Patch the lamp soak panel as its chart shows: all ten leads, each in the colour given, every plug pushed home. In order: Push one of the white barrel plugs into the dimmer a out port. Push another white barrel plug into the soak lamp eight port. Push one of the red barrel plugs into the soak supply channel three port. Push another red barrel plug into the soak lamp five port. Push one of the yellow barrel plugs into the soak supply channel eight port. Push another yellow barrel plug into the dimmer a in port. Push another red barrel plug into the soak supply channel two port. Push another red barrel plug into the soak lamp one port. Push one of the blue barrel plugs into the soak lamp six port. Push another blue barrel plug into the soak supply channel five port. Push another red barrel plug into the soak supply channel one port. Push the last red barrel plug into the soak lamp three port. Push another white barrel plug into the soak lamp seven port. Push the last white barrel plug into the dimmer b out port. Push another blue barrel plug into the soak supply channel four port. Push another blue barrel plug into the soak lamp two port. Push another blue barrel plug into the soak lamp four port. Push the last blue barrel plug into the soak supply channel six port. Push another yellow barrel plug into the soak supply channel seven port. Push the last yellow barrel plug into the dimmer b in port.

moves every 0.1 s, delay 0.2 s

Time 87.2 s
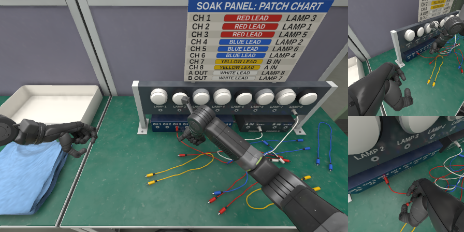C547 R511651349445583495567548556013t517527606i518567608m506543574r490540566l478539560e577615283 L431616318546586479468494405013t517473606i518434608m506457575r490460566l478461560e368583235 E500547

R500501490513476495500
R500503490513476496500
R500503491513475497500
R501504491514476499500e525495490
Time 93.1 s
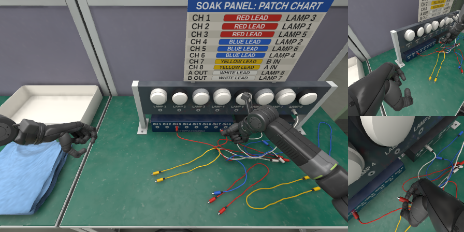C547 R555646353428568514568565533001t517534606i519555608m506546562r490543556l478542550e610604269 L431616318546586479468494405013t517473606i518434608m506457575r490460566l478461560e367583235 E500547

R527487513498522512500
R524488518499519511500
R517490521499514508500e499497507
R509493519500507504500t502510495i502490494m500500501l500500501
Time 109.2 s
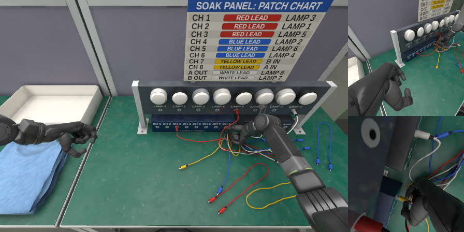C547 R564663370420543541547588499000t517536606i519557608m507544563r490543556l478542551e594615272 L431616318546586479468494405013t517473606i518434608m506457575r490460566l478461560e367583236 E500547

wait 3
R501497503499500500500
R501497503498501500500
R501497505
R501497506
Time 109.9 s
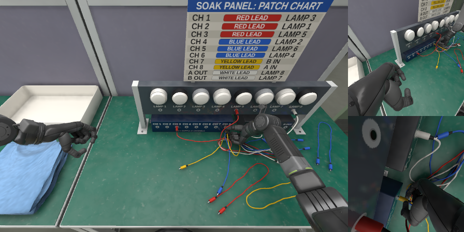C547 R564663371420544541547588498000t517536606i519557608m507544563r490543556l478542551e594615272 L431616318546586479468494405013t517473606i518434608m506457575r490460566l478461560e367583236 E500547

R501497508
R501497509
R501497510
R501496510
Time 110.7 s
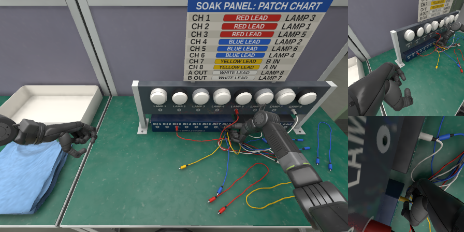C547 R564663373420545540547588496000t515537606i518558608m507544563r490543556l478542551e593614275 L431616318546586479468494405013t517473606i518434608m506457575r490460566l478461560e367583236 E500547

R501498502t504517490i504482488m500500501r500500501
R501499499t503507497i502492494m500499505r500500503l500500502
Rt502495499i500504498m500501507r500498508l501497505
R501498497t502491501i499509499m500501508r500499506l501497507
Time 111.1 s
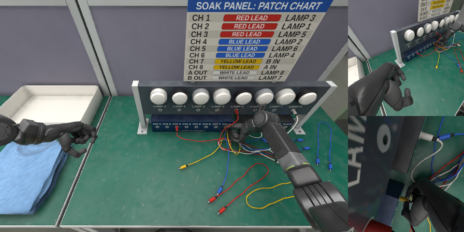C547 R564663373420544541547588497000t516537606i518558608m507544563r490543556l478542551e593614275 L431616318546586479468494405013t517473606i518434608m506457575r490460566l478461560e367583236 E500547

R507495490t501490502i498510500m500500506
R513491480499499499500t500494501m500499504r500500502l500500503
R519483469500496495500t500498500i500502501r500500502l500500502e529496474
R519475463500492492500i500499500
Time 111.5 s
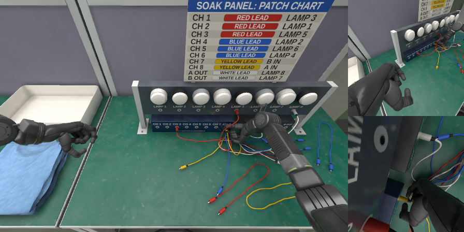C547 R565662370420544541547588497011t518529607i518565607m507545572r490541563l479539558e594614272 L431616318546586479468494405013t517473606i518434608m506457575r490460566l478461560e367583235 E500547

R514468462501484489500i500499500r500500501
R505465467501478488500r500499501
R497466472502474487500
R491469475503473488500
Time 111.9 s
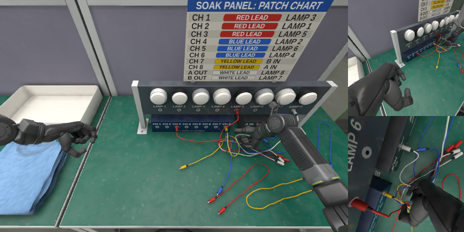C547 R572653357421552533556583503013t518527607i517567608m507544574r490541565l478539560e606611262 L431616318546586479468494405013t517473606i518434608m506457575r490460566l478461560e367583235 E500547

R484473477505473488500
R476478479506474489500
R468483481507474489500
R461487481508473490500
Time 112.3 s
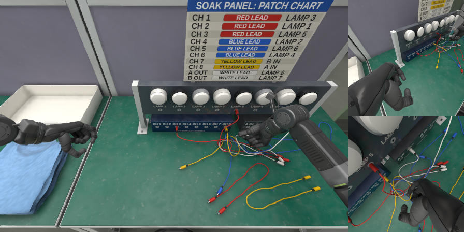C547 R569641345425566507565571529013t518527607i517567608m507544574r490540566l478539560e614605260 L431616318546586479468494405013t517473606i518434608m506457575r490460566l478461560e367583235 E500547

R454491482509474491500
R449494483509474492500
R445497485510474493500
R445499486511474494500
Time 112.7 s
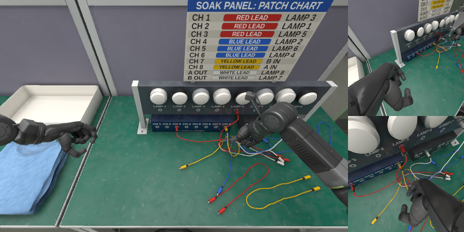C547 R554636337437577489558556559013t518527607i517567608m507544574r490540566l478539560e613604263 L431616318546586479468494405013t517473606i518434608m506457575r490460566l478461560e367583235 E500547

R447502486512474495500
R452505487512474497500e484507511
R459508489512474498500
R465511491513474499500
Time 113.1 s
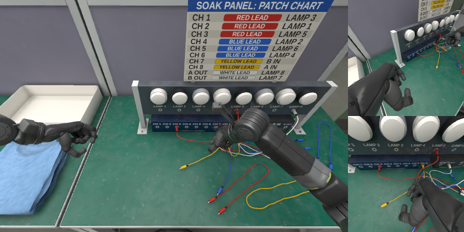C547 R532636330451585480536540584013t518527607i517567608m507544574r490540566l478539560e605608269 L431616318546586479468494405013t517473606i518434608m506457575r490460566l478461560e367583235 E500547

R473515493513474500500
R482520494513475501500
R489525496513475503500
R495530498512475504500
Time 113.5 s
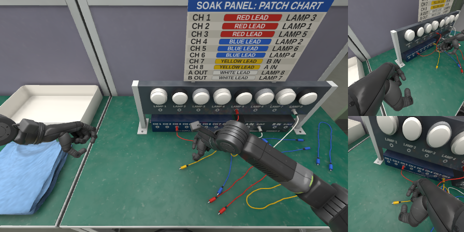C547 R517641327460589479502524597013t518527607i517567608m507544574r490540566l478539560e601611271 L431616318546586479468494405013t517473606i518434608m506457575r490460566l478461560e367583235 E500547

R498536498511477504500
R499539499509481504500
R500535499506488504500
R501528500503494502500
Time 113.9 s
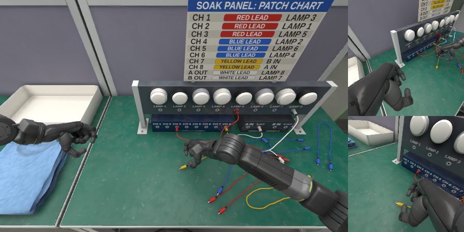C547 R513653326464592481467506594013t518527607i517567608m507544574r490540566l478539560e604611267 L431616318546586479468494405013t517473606i518434608m506457575r490460566l478461560e367583235 E500547

R501515500501498501500
R501505500
hold
hold
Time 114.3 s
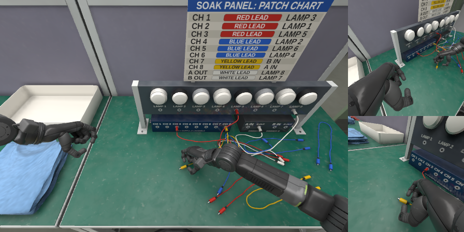C547 R513665325464591482455500590013t518527607i517567608m507544574r490540566l478539560e604612265 L431616318546586479468494405013t517473606i518434608m506457575r490460566l478461560e367583235 E500547

hold
hold
R499509504500499500500
R498517507500498500500
R498519507500497500500
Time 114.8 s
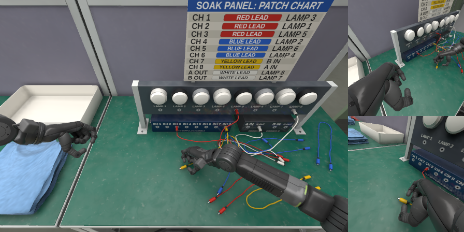C547 R513665325464591482456500590013t518527607i517567608m507544574r490540566l478539560e604612265 L431616318546586479468494405013t517473606i518434608m506457575r490460566l478461560e367583235 E500547

R499516505
R500513503
R500510501e498500502
hold
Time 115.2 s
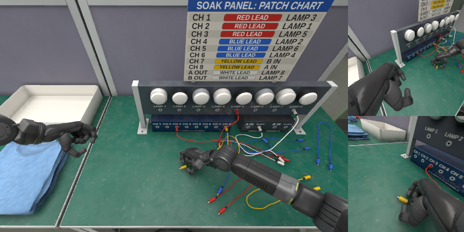C547 R512673328464591481453500588013t518527607i517567608m507544574r490540566l478539560e601613267 L431616318546586479468494405013t517473606i518434608m506457575r490460566l478461560e367583235 E500547

R501503499
Rt499501500
Rt499501501
Rt499503501i500498501
Rt499505501i500496501
Ri500495500
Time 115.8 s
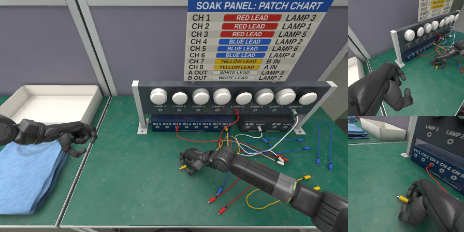C547 R512674328464591481453500588013t518527606i517567607m507544574r490540566l478539560e600613268 L431616318546586479468494405013t517473606i518434608m506457575r490460566l478461560e367583236 E500547

Ri501495500
Ri501495500
Rt499502500i500495500
Rt499502500i500495500
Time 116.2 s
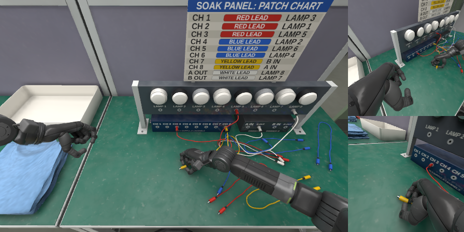C547 R512674328464591481453500588006t518532606i518561608m507544574r490540566l478539560e600613268 L431616318546586479468494405013t517473606i518434608m506457575r490460566l478461560e367583236 E500547

Rt499503500i500495500
Rt500502499i501497499
Rt501510495i502491494m500500498r500500498l501500498
Rt502517490i504485489m500500497r500500497
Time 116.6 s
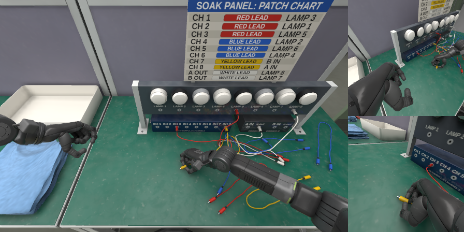C547 R512674328464591481453500588002t518533606i518557608m507544574r490540566l478539560e600613268 L431616318546586479468494405013t517473606i518434608m506457575r490460566l478461560e367583236 E500547

Rt502518490i504484489m500500497r500500497l501500497
R502501499t502519490i504482489m500500497r500500497
R502496499m500500497r500500497l501500497
R503490499499501500500m500500497r500500497
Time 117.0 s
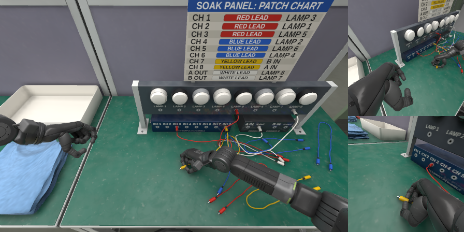C547 R512674328464591481453500588000t518535605i519556607m507544571r490540563l479539557e600613268 L431616318546586479468494405013t517473606i518434608m506457575r490460566l478461560e367583235 E500547

R505482500498503500500t502517490i504483489m500500497r500500497l500500498
R510477499497506499500t501513493i503487492m500500497r500501497l500500498
R519472499494512497500t501508496i502491495m500500497l500501498
R526471498491518496500t501509496m500500497r500501498l500501498
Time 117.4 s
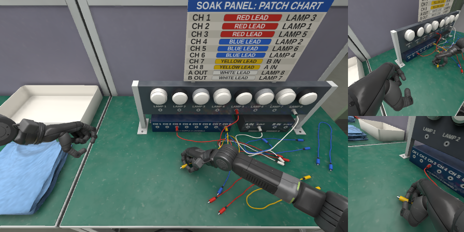C547 R512671328464591481454501589000t518535606i519556608m507544567r490540560l479539554e602613267 L431616318546586479468494405013t517473606i518434608m506457575r490460566l478461560e367583235 E500547

R532472498489522497500r500501498
R535477498488524498500t501511494i502489493m500501498l500501499
R538482498487524498500t502513493i502487492r500501499l500501499
R540486498486524499500t502515491i503485490r500502499l500501499
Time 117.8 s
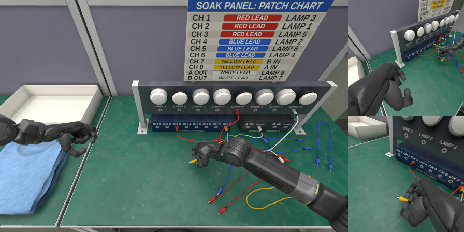C547 R524658327463590479480514597000t518535606i519556608m507544563r490541557l479540552e607610264 L431616318546586479468494405013t517473606i518434608m506457575r490460566l478461560e367583235 E500547

R542489498486524501500t502517490i504484489
R545491499487524502500t502519489i504482487l500501500
R549493499487524502500t502517490i504484488
R550495499488524503500t502513493i503487492l500501499
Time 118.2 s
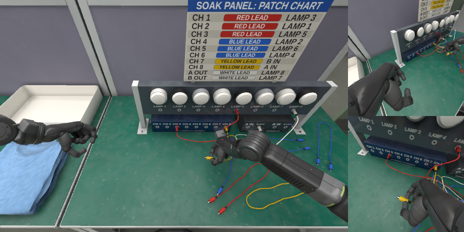C547 R537653326456587477510531595000t518535606i519556608m507545562r490543556l478541551e614605259 L431616318546586479468494405013t517473606i518434608m506457575r490460566l478461560e367583235 E500547

R552497499488524505500t501508496i502491495m500501499r499501499e521476483
R553498499488524506500i502492495m500500499e521475483
R552500501489524507500e517477484
R549501503490524507500m500500501l501499501
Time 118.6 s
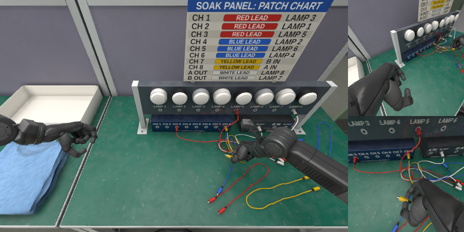C547 R560651326442579480541550576001t518535606i519556608m507546562r490544555l478543550e623597253 L431616318546586479468494405013t517473606i518434608m506457575r490460566l478461560e367583235 E500547

R545501506490524508500
R541503509491524509500r500499501
R534505514492524510500
R528506518493524510500
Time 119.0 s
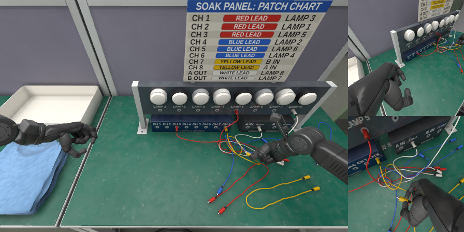C547 R579651328429570491557565551001t518535606i520556608m507545563r490544555l478542551e628589247 L431616318546586479468494405013t517473606i518434608m506457575r490460566l478461560e367583235 E500547

R521507524494525511500
R515509529495525512500t502509496i501490494
R509511534496525512500t502511495i501488493
R506513538497523511500t502513493i502487491
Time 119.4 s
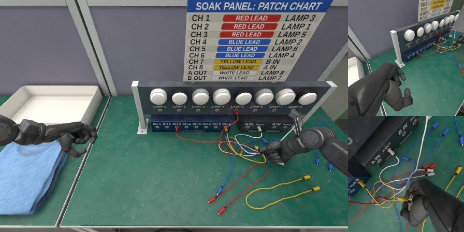C547 R589653337419558512559577523001t518535606i520556608m507546563r490543556l478542551e627591248 L431616318546586479468494405013t517473606i518434608m506457575r490460566l478461560e367583235 E500547

R504517539498520510500t502515492i502485490
R502518536499516508500t502517490i502483488
R501517529500511504500t503519489i504482487
R501513521
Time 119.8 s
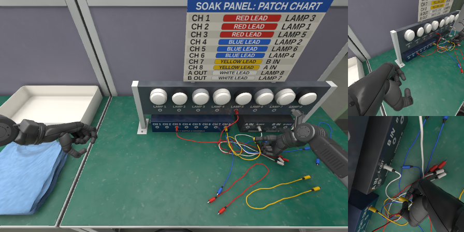C547 R592659353418545535549587503001t518535606i519556608m507546563r490543556l478542551e619600256 L431616318546586479468494405013t517473606i518434608m506457575r490460566l478461560e367583235 E500547

R501508511500502500500
Rt502517490i503484488
Rt502513494i503487492m500500499r500501499l500501499
R500498499t500510496i501490495
